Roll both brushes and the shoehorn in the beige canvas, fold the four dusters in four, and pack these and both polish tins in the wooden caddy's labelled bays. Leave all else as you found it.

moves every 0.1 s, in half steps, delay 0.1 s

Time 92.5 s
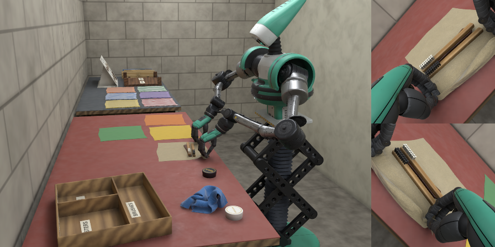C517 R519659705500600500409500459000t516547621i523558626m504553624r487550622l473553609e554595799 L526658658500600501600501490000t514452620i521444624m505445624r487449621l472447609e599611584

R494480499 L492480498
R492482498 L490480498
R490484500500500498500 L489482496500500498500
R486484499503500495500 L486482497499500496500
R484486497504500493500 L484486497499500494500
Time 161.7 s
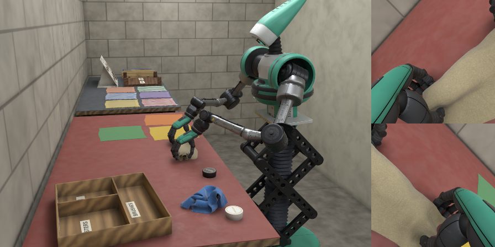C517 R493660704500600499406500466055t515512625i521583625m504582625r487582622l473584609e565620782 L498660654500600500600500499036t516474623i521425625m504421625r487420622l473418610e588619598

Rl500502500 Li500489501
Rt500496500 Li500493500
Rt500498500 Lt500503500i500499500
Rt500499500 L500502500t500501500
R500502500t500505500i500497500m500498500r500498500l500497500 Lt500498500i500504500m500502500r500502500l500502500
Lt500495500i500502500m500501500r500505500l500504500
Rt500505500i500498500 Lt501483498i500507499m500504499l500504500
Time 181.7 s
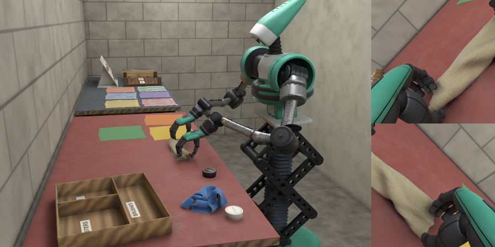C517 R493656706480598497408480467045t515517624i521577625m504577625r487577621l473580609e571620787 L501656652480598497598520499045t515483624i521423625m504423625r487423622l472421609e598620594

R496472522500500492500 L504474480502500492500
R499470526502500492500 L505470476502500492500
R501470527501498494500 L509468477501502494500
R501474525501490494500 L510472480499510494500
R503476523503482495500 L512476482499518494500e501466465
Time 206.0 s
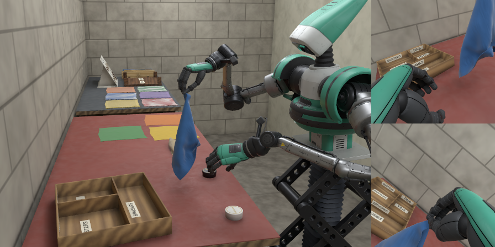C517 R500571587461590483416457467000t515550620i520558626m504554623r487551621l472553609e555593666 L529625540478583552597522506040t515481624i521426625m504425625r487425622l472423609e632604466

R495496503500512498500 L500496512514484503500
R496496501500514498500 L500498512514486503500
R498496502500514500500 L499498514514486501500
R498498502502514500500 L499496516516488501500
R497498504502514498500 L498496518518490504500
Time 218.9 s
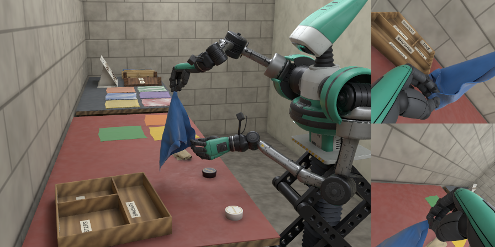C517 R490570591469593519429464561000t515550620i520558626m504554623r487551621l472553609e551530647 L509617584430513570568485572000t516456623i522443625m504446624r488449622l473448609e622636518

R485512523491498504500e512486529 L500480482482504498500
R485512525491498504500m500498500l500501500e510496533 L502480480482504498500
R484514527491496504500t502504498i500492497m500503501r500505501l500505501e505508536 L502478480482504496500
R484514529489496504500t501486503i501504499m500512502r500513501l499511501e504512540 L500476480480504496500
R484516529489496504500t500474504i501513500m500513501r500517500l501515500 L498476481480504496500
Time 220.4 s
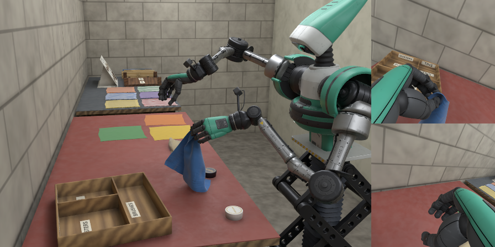C517 R480584610458590488427474563035t515522625i521571626m504572626r487573621l472574609e558540677 L509602570440553560576514564000t516456623i522443625m504446624r488449622l473448609e603625500

R507526524484496507500e524520542 L496476491478504498500
R509528524482494507500e528520542 L494476491476504497500
R510528522482494507500 L494474491476504495500
R512528523482494507500 L494472491476504495500
R514532521482494507500 L492472490476504495500
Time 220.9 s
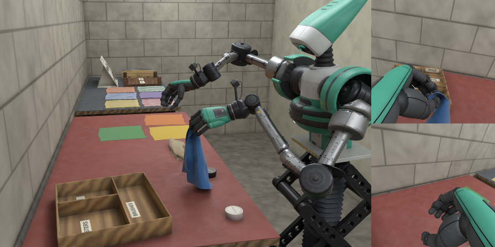C517 R482592616454584472425480563035t515522625i521571626m504572626r487573621l472574609e566547689 L508596567444567549579524556000t516456623i522443625m504446624r488449622l473448609e594618498

R514530519482494507500 L492472490478504496500e463468492
R515530517482496507500 L492472490478504496500
R515528515482496507500 L490470490476504495500
R516526513484494507500 L490470490478506496500
R514524511484494507500 L489470492478506496500
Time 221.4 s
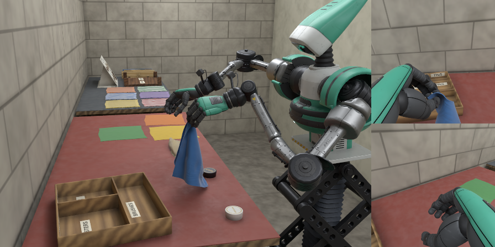C517 R486599620450575457423485562035t515522625i521571626m504572626r487573621l472574609e575556698 L505588563449578535582533546000t516456623i522443625m504446624r488449622l473448609e584610497

R515522507485494505500 L489470492478504498500
R516520503483494505500 L489472492478504498500
R519520498482494507500 L489474492480504496500
R521520496482494509500 L489472492480504496500
R524518493480494508500 L489472492480502496500
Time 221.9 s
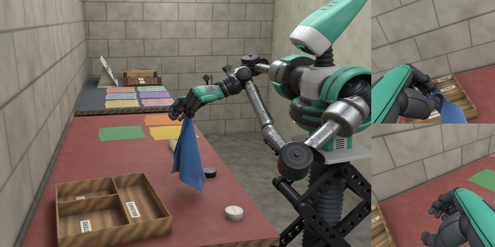C517 R491605620449564443421490560035t515522625i521571626m504572626r487573621l472574609e582562702 L503581561453586521585538536000t516456623i522443625m504446624r488449622l473448609e577601498

R526518491480494506500 L491474494482504498500
R527520489480494506500 L491476494482504498500
R527520487480494508500 L489476494482502496500
R529518488482494509500 L491478494484502497500
R525514489487496505500 L493482496488502498500
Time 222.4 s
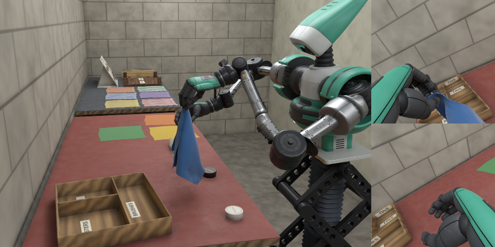C517 R498610617448548429418495557035t515522625i521571626m504572626r487573621l472574609e587566705 L500575558456589507587541526000t516456623i522443625m504446624r488449622l473448609e572593499

R518510491489496504500 L496486497492502498500
R514508491489496502500e510514502 L496490497494502499500
R514506491491498502500e512524502 L496492497494502499500
R514506493493498503500e514526503 L496492497496502499500
R511506494493498503500e512522502 L498494500496500499500
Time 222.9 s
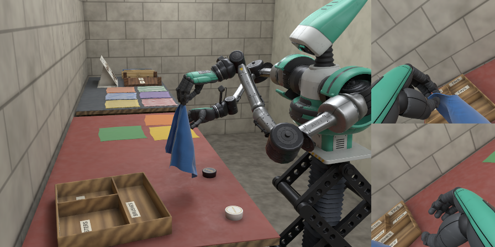C517 R503612614449539424416497555035t515522625i521571626m504572626r487573621l472574609e590570705 L498572557457590501589541521000t516456623i522443625m504446624r488449622l473448609e570590499

R509506496495498503500e512520502 L498494500496500501500
R507504495495498503500e514524503 L498494500
R509504494496498501500e514526501 L498494498496502499500
R509504496496498501500e518528502 L498494498
R511504494493498503500e519534498 L498494498496500499500
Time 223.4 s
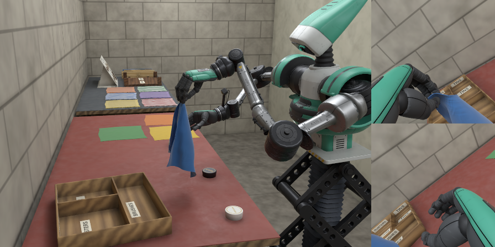C517 R505613612450535421415498553035t515522625i521571626m504572626r487573621l472574609e593577706 L498570557458591498589542519000t516456623i522443625m504446624r488449622l473448609e570588500

R517508489489498504500e527548497 L496492499494500499500
R518510491489498504500e536554495 L494488499492502498500
R517510497491498504500e534544495 L496490497494502499500
R515508497493498505500e525528497 L498492498496502499500
R511506496493500503500e517520497 L498494498496500499500
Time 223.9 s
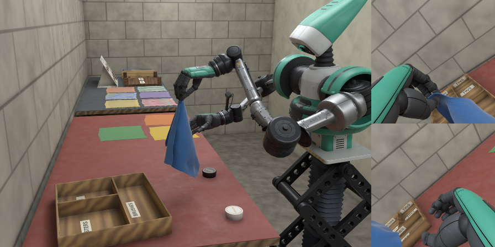C517 R510615610451527417414500551035t515522625i521571626m504572626r487573621l472574609e601588705 L497568556459591494589542516000t516456623i522443625m504446624r488449622l473448609e568586500

R505502497e511516496
hold
L500500500
hold
hold
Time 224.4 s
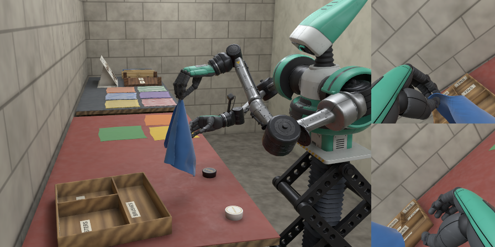C517 R510616610450524417414500551035t515522625i521571626m504572626r487573621l472574609e602590704 L497568556459591493590542515000t516456623i522443625m504446624r488449622l473448609e568585500

hold
hold
hold
hold
hold
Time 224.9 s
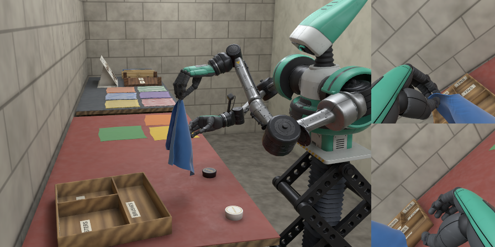C517 R510616610450524417414500551035t515522625i521571626m504572626r487573621l472574609e602590704 L496568556459591493590542515000t516456623i522443625m504446624r488449622l473448609e568585500

hold
hold
hold
hold
hold
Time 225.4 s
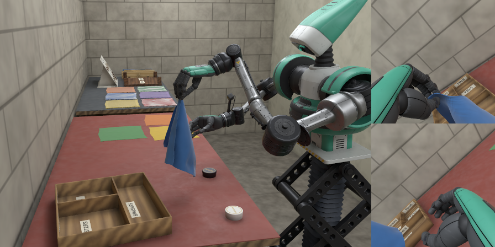C517 R510616610450524417414500551035t515522625i521571626m504572626r487573621l472574609e602590704 L496568556459591493590542515000t516456623i522443625m504446624r488449622l473448609e568585500

hold
hold
hold
hold
hold
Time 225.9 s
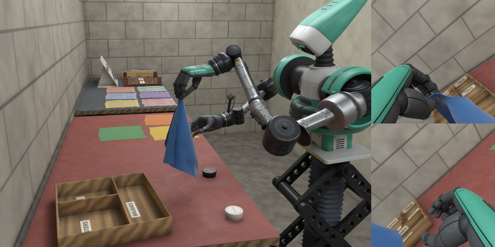C517 R510616610450524417414500551035t515522625i521571626m504572626r487573621l472574609e602590704 L496568556459591493590542515000t516456623i522443625m504446624r488449622l473448609e568585500

hold
hold
hold
hold
hold
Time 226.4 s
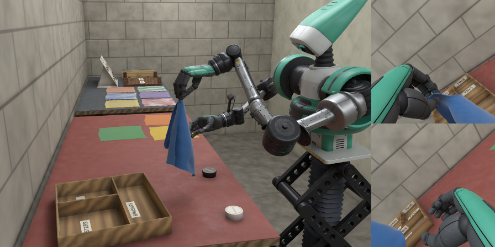C517 R510616610450524417414500551035t515522625i521571626m504572626r487573621l472574609e602590704 L496568556459591493590542515000t516456623i522443625m504446624r488449622l473448609e568585500

hold
hold
hold
hold
hold
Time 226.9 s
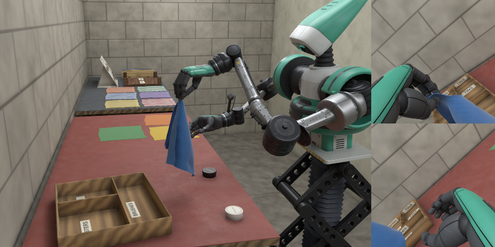C517 R510616610450524417414500551035t515522625i521571626m504572626r487573621l472574609e602590704 L496568556459591493590542515000t516456623i522443625m504446624r488449622l473448609e568585500

hold
hold
hold
hold
hold
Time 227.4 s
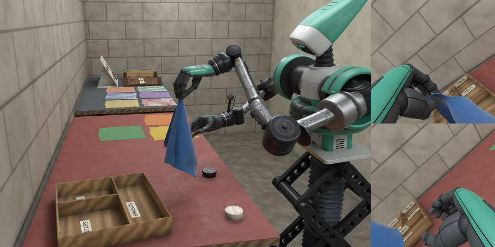C517 R510616610450524417414500551035t515522625i521571626m504572626r487573621l472574609e602590704 L496568556459591493590542515000t516456623i522443625m504446624r488449622l473448609e568585500

hold
hold
hold
hold
hold
